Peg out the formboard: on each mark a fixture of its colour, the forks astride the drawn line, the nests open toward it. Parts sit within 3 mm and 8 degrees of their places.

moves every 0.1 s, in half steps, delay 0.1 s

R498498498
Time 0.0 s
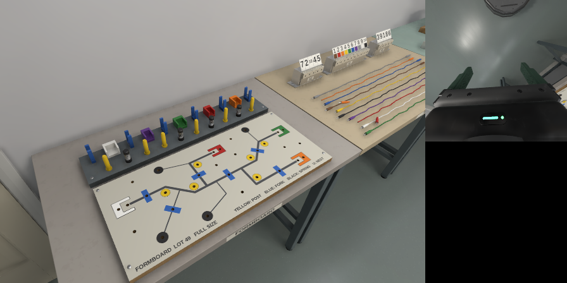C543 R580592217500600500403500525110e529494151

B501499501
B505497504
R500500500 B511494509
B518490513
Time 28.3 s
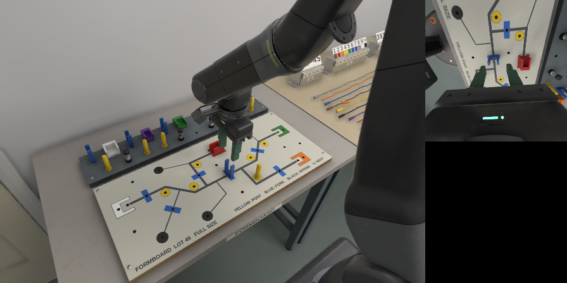C543 R508623376500600500445500583046e538499318

R416488572
R416494572
R418498572
R418500572
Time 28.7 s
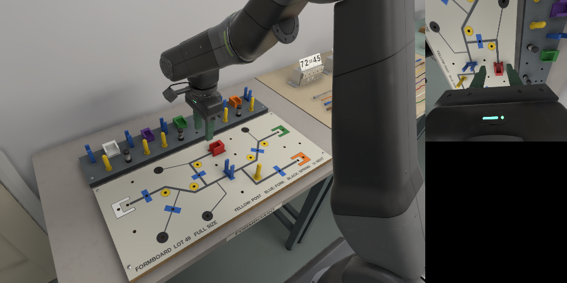C543 R490621391500600500444500583046e528507328

R418500570
R418502570
R418508570
R422518568
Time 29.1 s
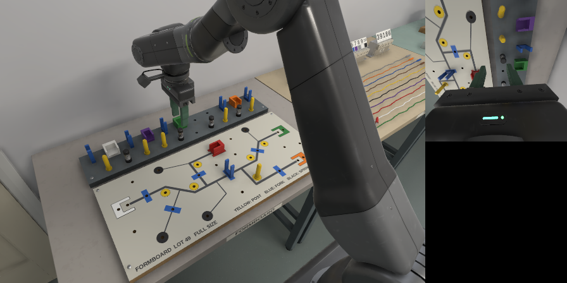C543 R472622407500600500444500583046e516519338

R428530562
R446536546
R470534524
R492522508
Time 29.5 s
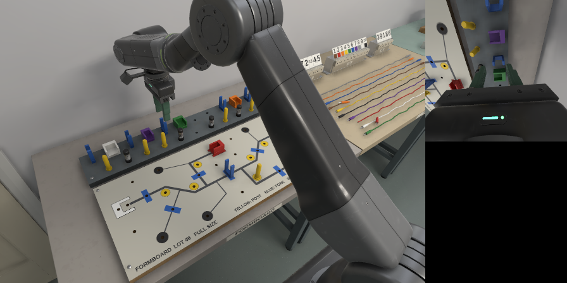C543 R460630417500600500444500583046e507533346

R500508500
hold
hold
R504528500
R504556500
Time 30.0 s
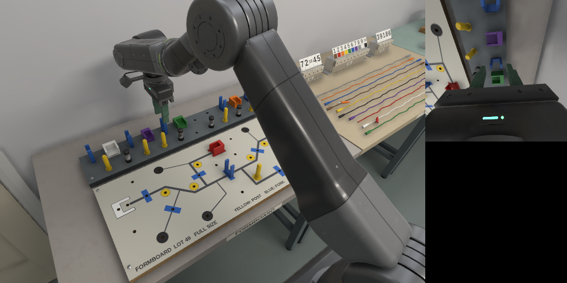C543 R460631417500600500444500583046e506534347

R504556500
R502534500
R502516500
hold
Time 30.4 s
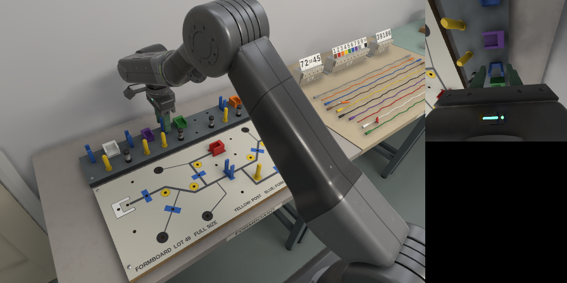C543 R460642417500600500444500583046e505538349

hold
R502496498500500500460
R502498498500500500460
R500498498500500500460
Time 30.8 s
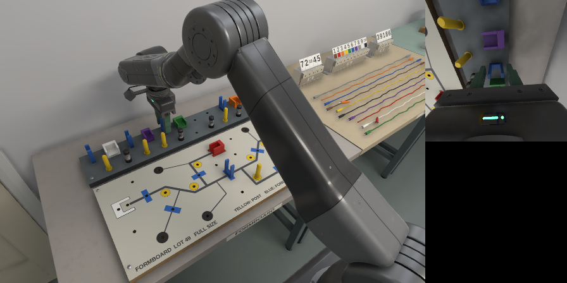C543 R460642417500600500444500583033e505538349

R500498498500500500467
R502496498
R502480500
R502460498500498500500
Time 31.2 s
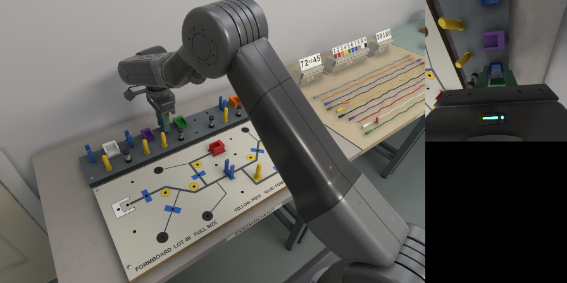C543 R460641417500600500444500583031e505538349

R504448494502488500500
R508446488500476500500
R516452478500466500500
R524462468500464500500
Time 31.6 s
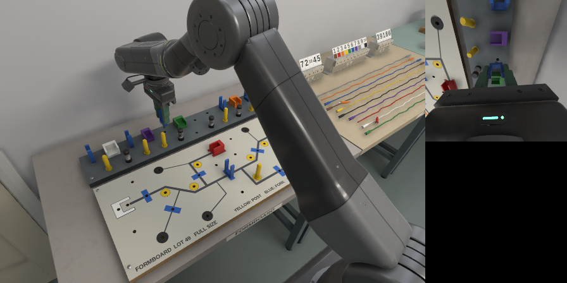C543 R462630415500600500432500573031e508531345

R528470460500462500500
R530476458500462500500
R532484454500462500500
R532488452500464500500
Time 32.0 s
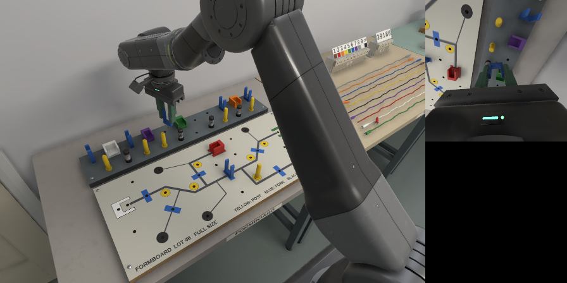C543 R468625406500600501414499551031e513521338

R532492452498464500500
R532494454498462500500
R532496452500462500500
R532496452500462500500
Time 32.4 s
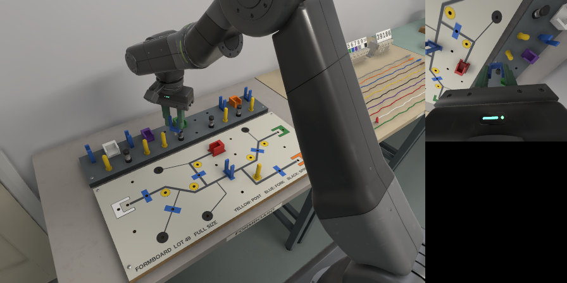C543 R474624396499600500403499526031e518514332

R532498452500462500500
R532500452500464498500
R532502452500464498500
R532504454500462500500
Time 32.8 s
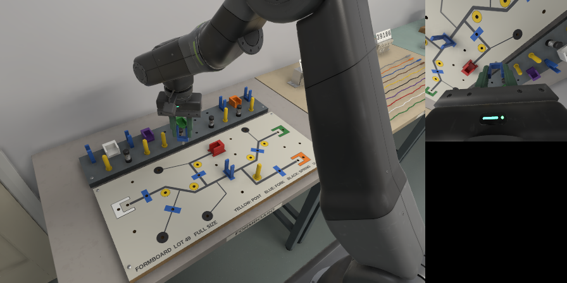C543 R481624386500600500400500498031e523509326

R532508454500462500500
R532510452500462500500
R530514454500462500500
R530522458500464500500
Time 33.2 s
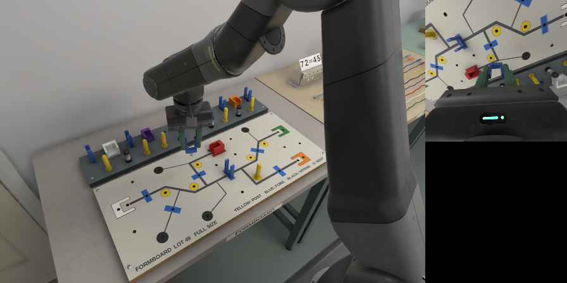C543 R487627376500600501405500470031e526505321

R526532464500464500500
R520538472500464500500
R512534484500474500500
R504526494500484500500
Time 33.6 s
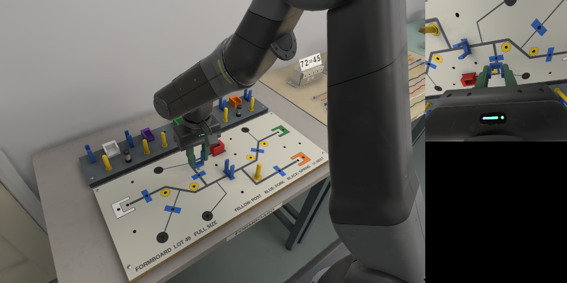C543 R491634371500600501415500448031e525505321

R502514498500492500500
hold
hold
hold
R500504498
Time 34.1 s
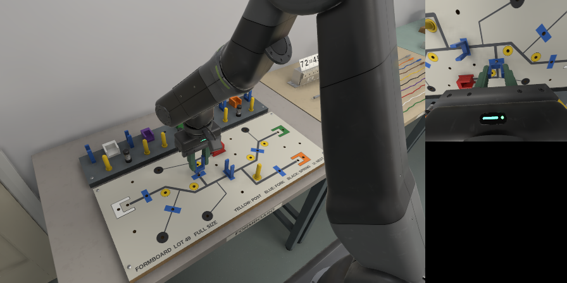C543 R491636371500600500417500445031e524506322

R498510498
R500516498
R502520500
R502520500
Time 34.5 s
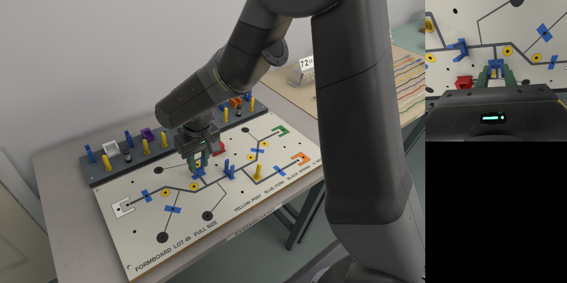C543 R491639370500600500417500445031e522508323

R502516498
R502508498
hold
hold
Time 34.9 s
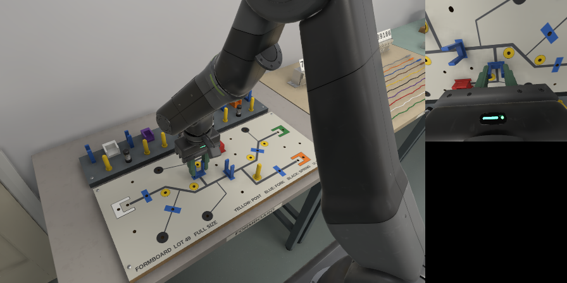C543 R491642370500600500417500445031e521509324

R502502498500500500515
hold
hold
R500500500
R500486500
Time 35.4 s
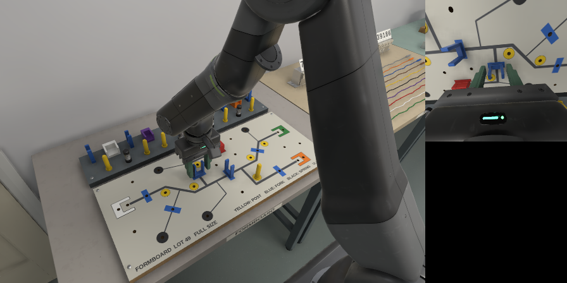C543 R491642370500600500417500445046e521509324

R502466500
R498444508
R490430526
R478440552500500500489
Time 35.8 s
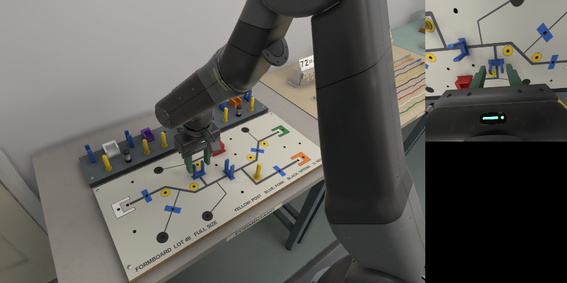C543 R490634372500600501417500445046e526505321

R468466578
R460488596
R456498602
R458504600
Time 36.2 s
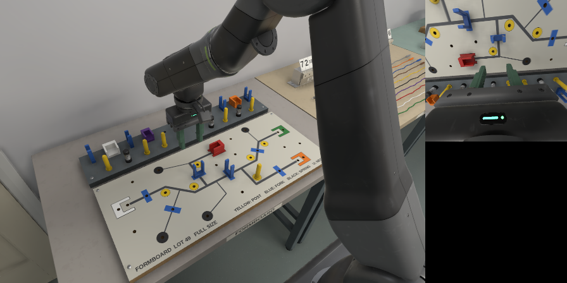C543 R483628389500600500417500445038e521512331

R462512592
R470518572
R482524544
R492518520
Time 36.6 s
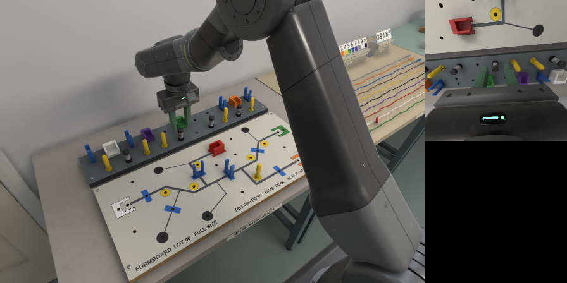C543 R475631407500600500417500445035e515522341

hold
R502500498
R502500498500500500500
hold
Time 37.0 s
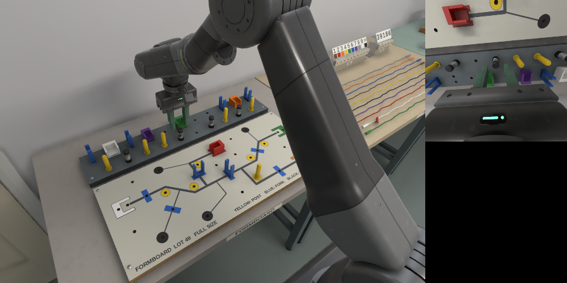C543 R475633408500600500417500445035e515523342

hold
hold
R502530498
R504560498
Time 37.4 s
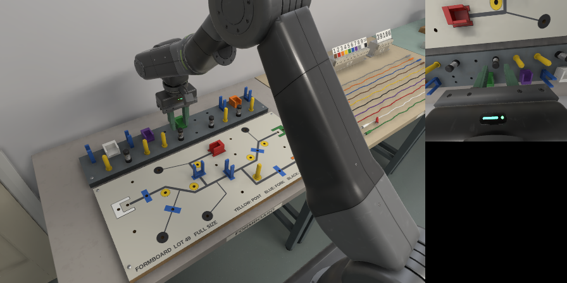C543 R475635409500600500417500445035e514524343

R504562500
R502538500
R502516498
R502504498
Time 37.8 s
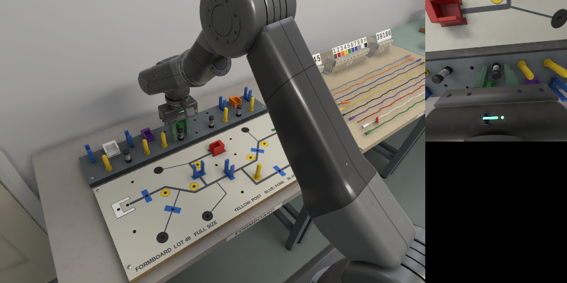C543 R475645409500600500417500445035e512528345

hold
R500498500500500500465
R500498498
hold
hold
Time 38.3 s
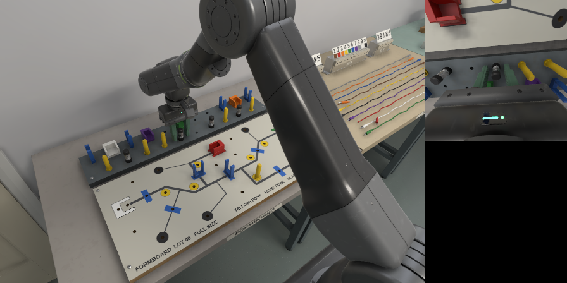C543 R475645408500600500417500445035e511528345

hold
hold
R502496500
R502476500
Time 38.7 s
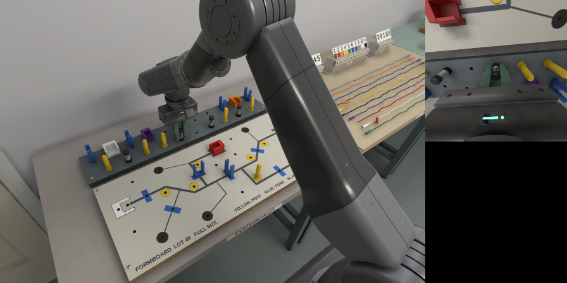C543 R475645408500600500417500445016e511528345

R500452496
R494428480
R486420460
R474444430
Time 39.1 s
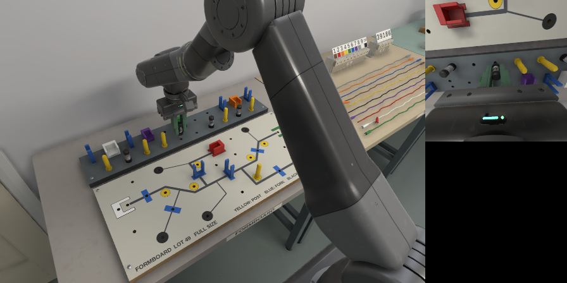C543 R474634406500600500417500445016e515521339

R464480404
R458504394
R460516396
R468530412
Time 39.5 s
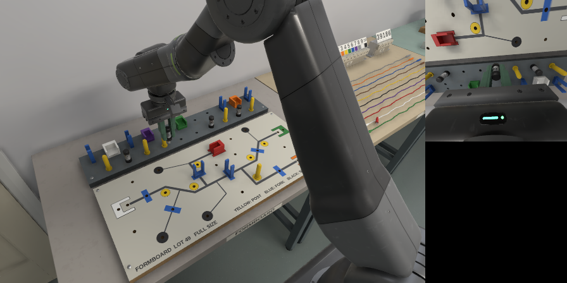C543 R466630386500600501417501445016e512515327

R476540434
R488538464
R498528488
R502514498
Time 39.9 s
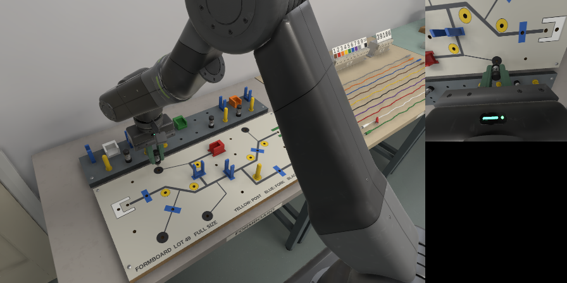C543 R461638375500600500417500445016e508517324

hold
hold
hold
R502504500
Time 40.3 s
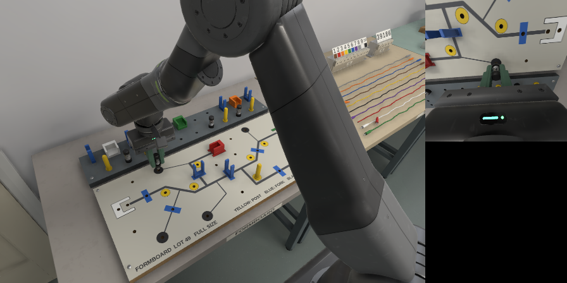C543 R461639374500600500417500445016e508517325

R500510500
R500516500
R502518500
R502520500
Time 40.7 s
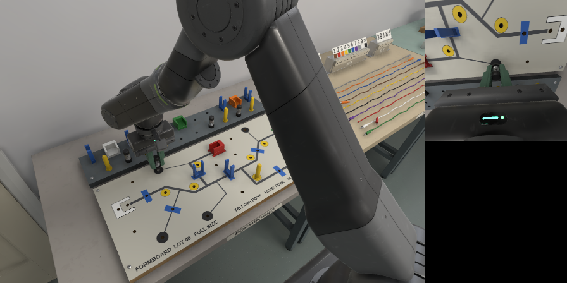C543 R461642375500600500417500445016e506519326

R502518500
hold
R502502498
hold
hold
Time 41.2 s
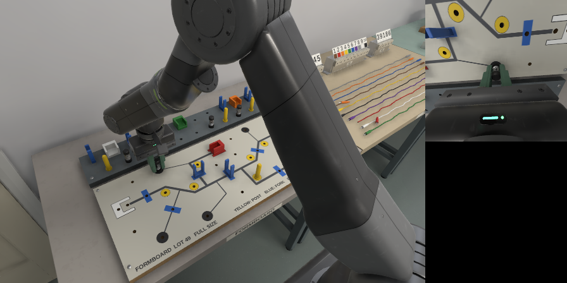C543 R461645375500600500417500445016e505520326

R502500500500500500519
hold
hold
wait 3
R502486498
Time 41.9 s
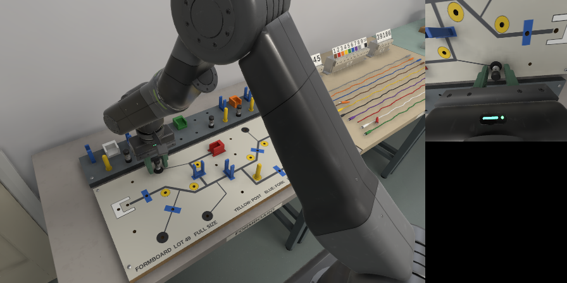C543 R461645375500600500417500445035e505520326

R502466498
R496442508
R484426526
R468436550500500500495
